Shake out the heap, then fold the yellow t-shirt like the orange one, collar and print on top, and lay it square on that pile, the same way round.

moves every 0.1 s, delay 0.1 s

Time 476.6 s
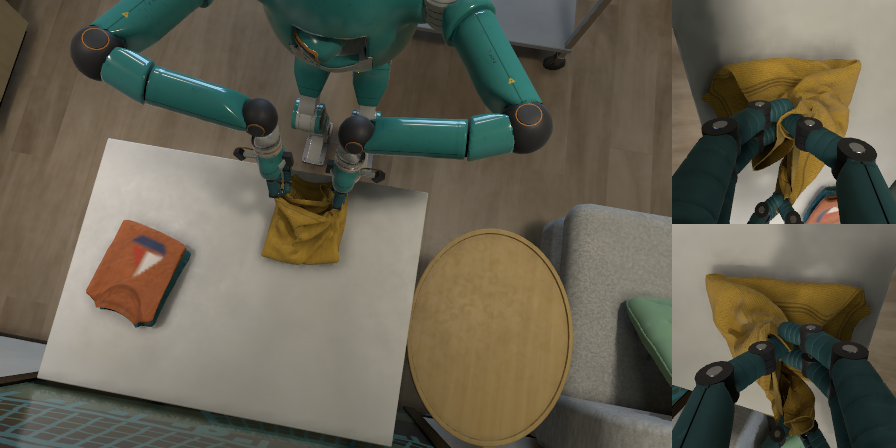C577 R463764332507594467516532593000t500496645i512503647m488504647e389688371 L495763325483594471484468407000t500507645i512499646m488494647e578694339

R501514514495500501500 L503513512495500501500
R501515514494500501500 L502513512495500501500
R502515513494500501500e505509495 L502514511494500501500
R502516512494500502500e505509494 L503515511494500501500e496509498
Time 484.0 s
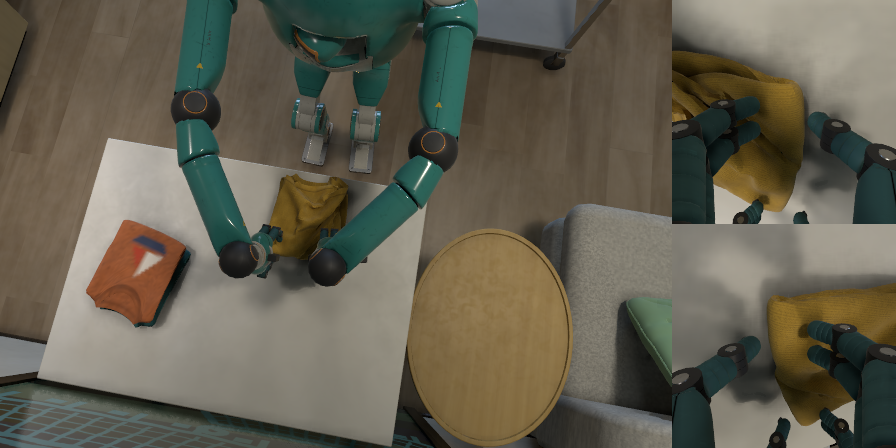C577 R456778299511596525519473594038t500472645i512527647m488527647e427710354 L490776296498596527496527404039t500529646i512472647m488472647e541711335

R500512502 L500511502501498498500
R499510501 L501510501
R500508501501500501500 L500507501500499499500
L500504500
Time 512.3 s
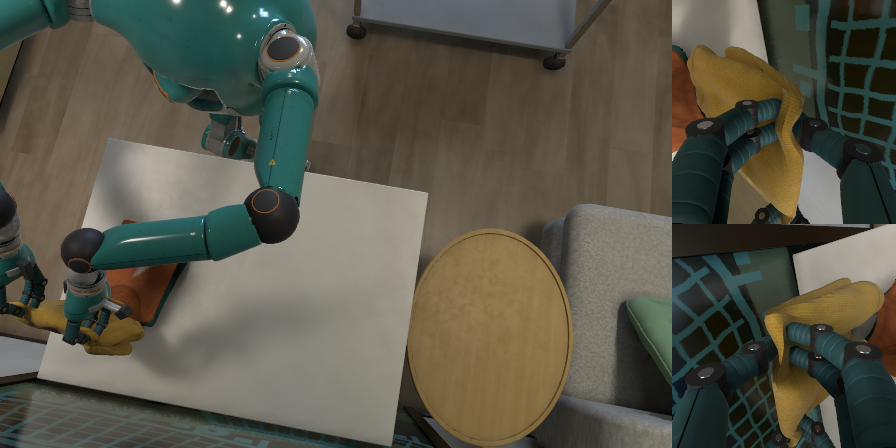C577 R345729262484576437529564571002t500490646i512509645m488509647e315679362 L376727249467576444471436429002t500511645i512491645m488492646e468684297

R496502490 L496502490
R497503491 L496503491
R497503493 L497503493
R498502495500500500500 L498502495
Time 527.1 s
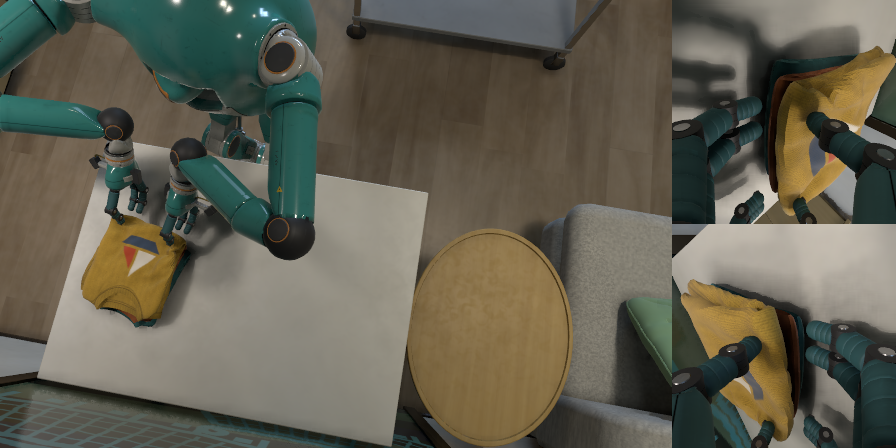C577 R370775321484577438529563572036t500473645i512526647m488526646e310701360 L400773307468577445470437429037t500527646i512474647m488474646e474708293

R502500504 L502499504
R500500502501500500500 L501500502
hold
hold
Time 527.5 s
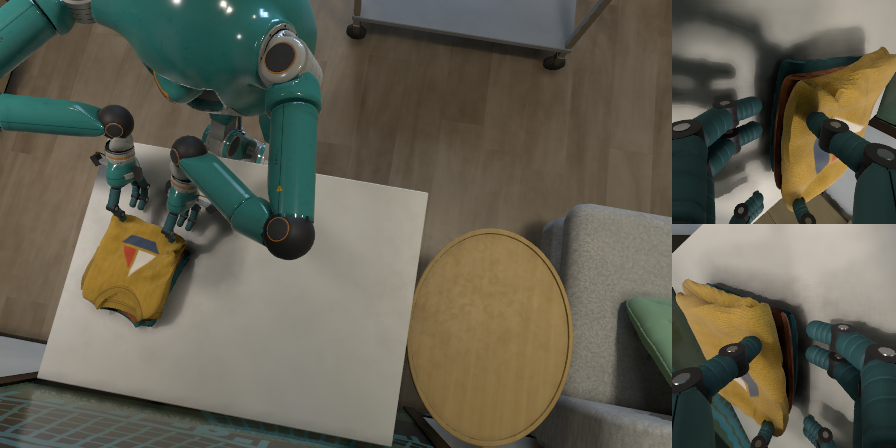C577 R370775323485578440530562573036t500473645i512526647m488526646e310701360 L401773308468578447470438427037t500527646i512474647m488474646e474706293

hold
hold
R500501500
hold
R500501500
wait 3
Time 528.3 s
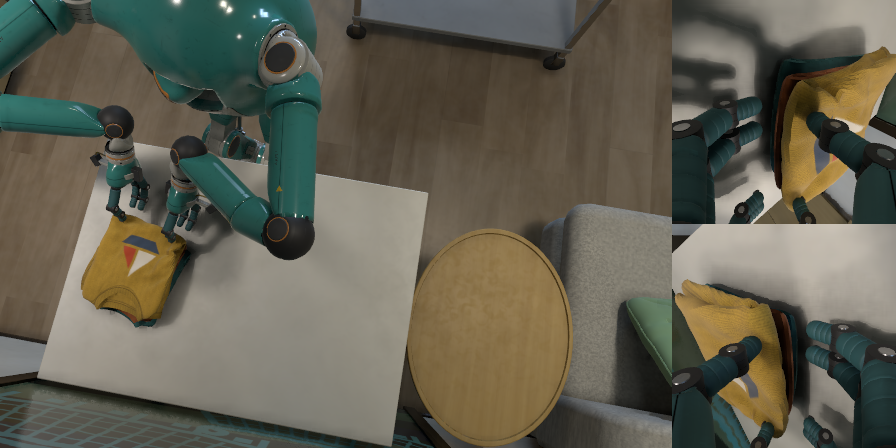C577 R370775322485579440530562573036t500473645i512526647m488526646e310701360 L401773308468578447470438427037t500527646i512474647m488474646e474706293

R501497500t500491500i500509500m500509500e500495500 L500497500t500508500i500492500m500492500
R501492501501500499500t500483500i500517500m500517500e500490502 L500493500501500499500t500516500i500483500m500483500
R500486502503500498500t500476500i500524500m500524500e496485506 L501487500503500499500t500523500i500476500m500476500
R499482502504500498500t500481500i500520500m500520500e495483508 L502483500504500498500t500520500i500480500m500480500
R497477500505500498500e494477511 L503478499505499498500
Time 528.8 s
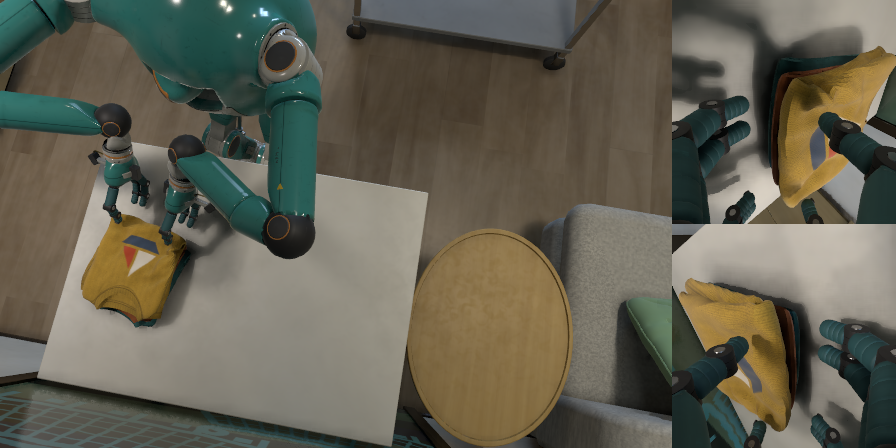C577 R370772323486580442531560574066t500458646i512541647m488541647e309697361 L401770308469580448469440426065t500542646i512460647m488460647e475703293

R496473498507500498500t500495500 L503474497506499497500
R492471496508501498500 L504473493507500496500
R489471494508501498500 L504473489507500496500m500499500
R486472492508500498500 L505474486508499495500
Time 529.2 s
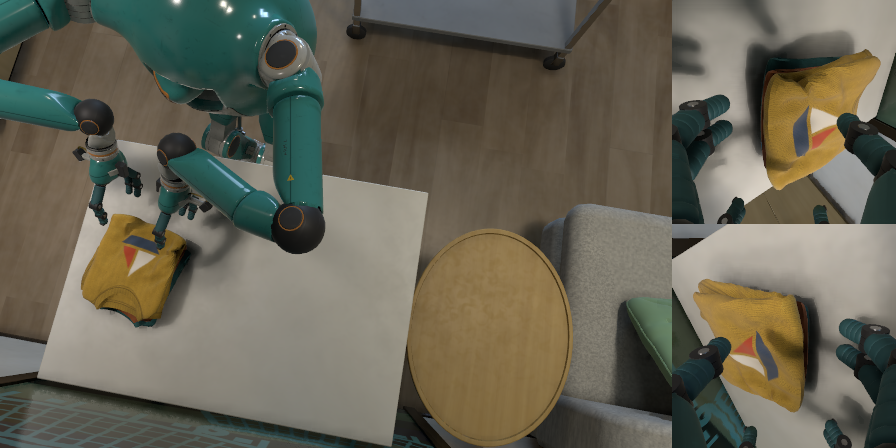C577 R368762322487585449532552579089t500446646i512553647m488553647e306687367 L402760307473585455467448421089t500554646i512448647m488448647e480694295

R485473490508500497500 L505474483508499495500
R484473488508501497500e494485516 L504474482507499496500e513482505
R485474488508501498500e498485512 L503476482507499496500e508483505
R486474488508500499500e500491506 L502476482507499495500e503487504
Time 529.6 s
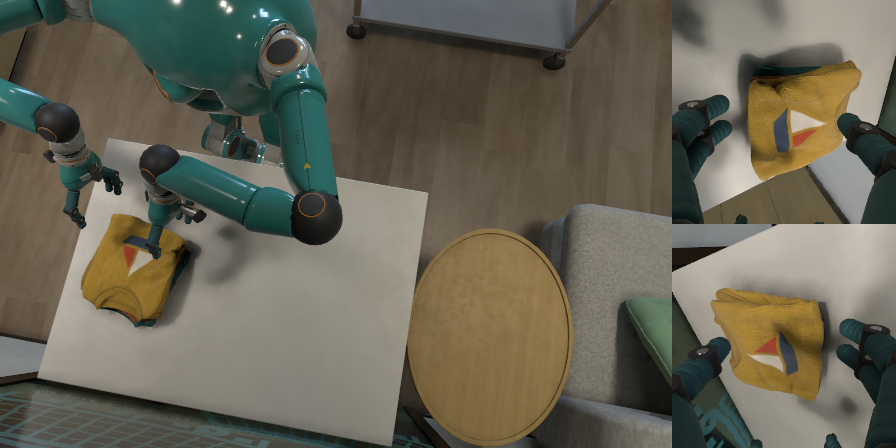C577 R362750319490591460535540585090t500446646i512553647m488553646e303680375 L404749301479591465465459416089t500554646i512448647m488448647e487687297

R485475488508501499500e501492504 L501477481506499494500
R486476487508501499500e503490502 L500478481506499495500
R487478487507501499500 L500480481506499495500
R489480488506500500500 L500482483505500496500
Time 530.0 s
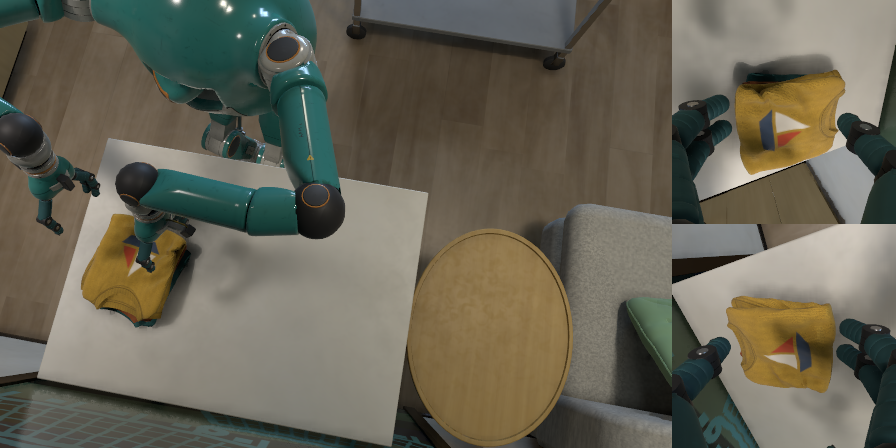C577 R356740314492596472537529588090t500446646i512553647m488553646e303676377 L405739293486596474464471412089t500554646i512448647m488448647e487682299

R491484490505500500500 L499485486504500497500
R493488493504500500500 L499489490502500497500
R495492495 L500494493501499498500
R498496497501500500500 L500498496
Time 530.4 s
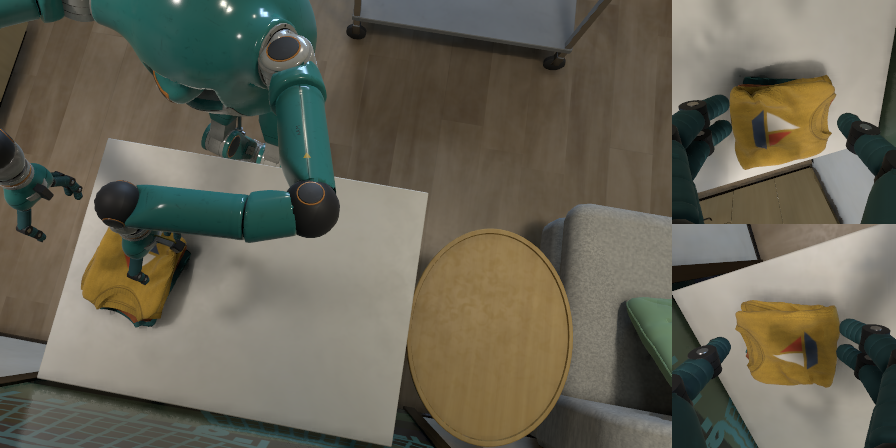C577 R352733309492598480537521590090t500446646i512553647m488553646e305674376 L405732287491598480462478410089t500554646i512448647m488448647e485680299

R500499499
L500500500
hold
hold
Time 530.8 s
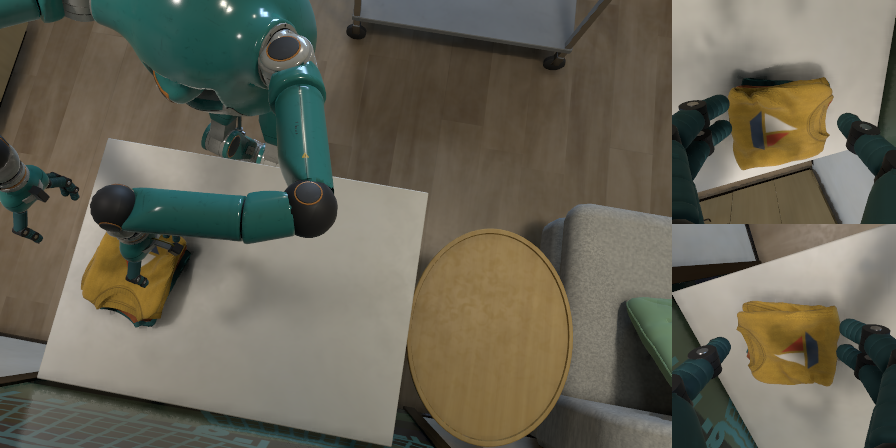C577 R352732309492598481537521591090t500446646i512553647m488553646e305674375 L405732286492598481463479410089t500554646i512448647m488448647e484680299

hold
hold
hold
hold
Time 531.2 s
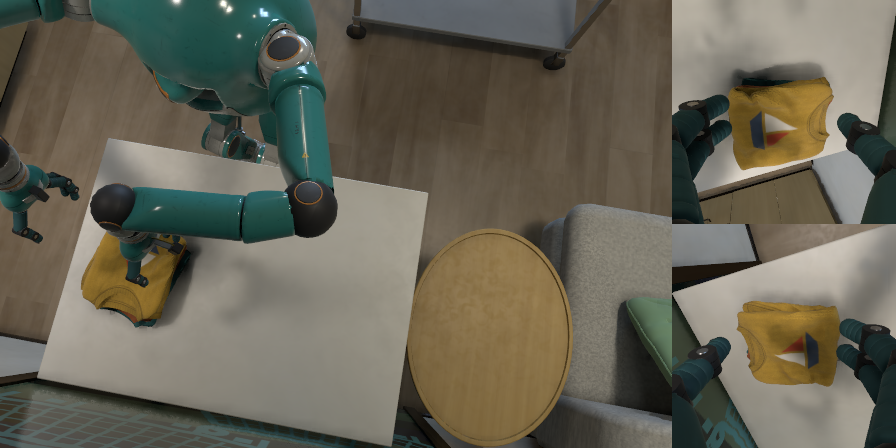C577 R351732309492598481537521591090t500446646i512553647m488553646e305674375 L405732287492598480463479410089t500554646i512448647m488448647e484680299

hold
hold
hold
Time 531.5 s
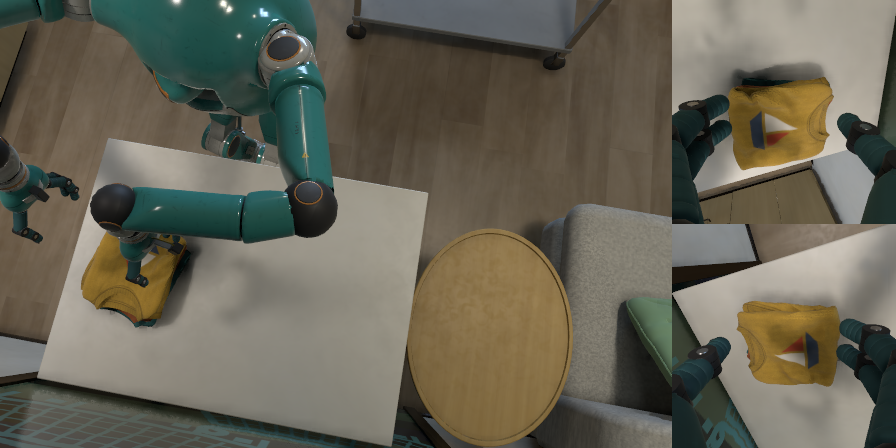C577 R351732309492598481537521591090t500446646i512553647m488553646e305674375 L405732287492598480463479410089t500554646i512448647m488448647e484680299

hold
hold
hold
hold
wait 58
done
